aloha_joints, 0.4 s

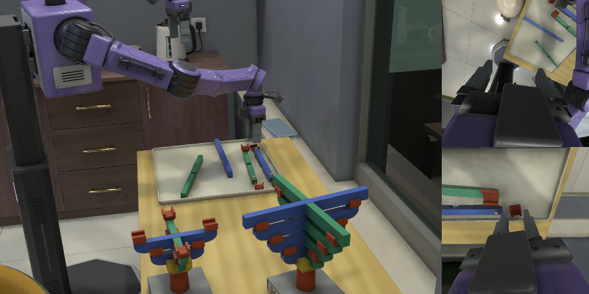R joints 63 23 106 53 -84 -95 -118, 618 -196 56, -1 0 -100, 8 100 0, 34. L joints 131 7 71 90 102 97 -138, 421 -54 402, 0 0 -100, 0 -100 0, 94. Torso joints 805. Base. Camera -189 -1789 772, 36 85 -39, 91 -41 -4
[2.293, 0.129, 1.237, 1.567, 1.786, 1.686, -2.401, 1.00, 1.094, 0.394, 1.854, 0.926, -1.472, -1.655, -2.056, 0.36, 0.805, 0.000, 0.000, 0.000]

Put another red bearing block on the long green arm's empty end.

[2.293, 0.130, 1.236, 1.567, 1.786, 1.686, -2.402, 1.00, 1.086, 0.380, 1.848, 0.898, -1.485, -1.629, -2.069, 0.32, 0.805, 0.000, 0.000, 0.000]
